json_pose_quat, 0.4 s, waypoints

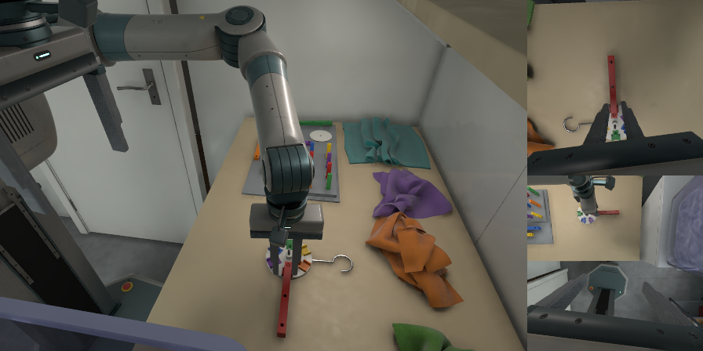R 412 -55 358, 0 0 -100, 0 -100 0, 128. L 665 81 55, 1 0 -100, -96 -27 -1, 28. Base. Camera 753 -278 592, -27 74 -62, 95 32 -3
{"right": {"position": [0.412, -0.055, 0.358], "rotation": [0.000, -1.000, 0.000, 0.001], "gripper": 0.128}, "left": {"position": [0.665, 0.081, 0.055], "rotation": [0.002, -0.796, 0.606, -0.003], "gripper": 0.028}, "base": [0.000, 0.000, 0.000]}

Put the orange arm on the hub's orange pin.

{"right": {"position": [0.411, -0.054, 0.358], "rotation": [-0.001, -1.000, 0.000, 0.001]}, "left": {"position": [0.613, 0.191, 0.066], "rotation": [0.000, -0.957, 0.289, -0.008], "gripper": 0.025}}
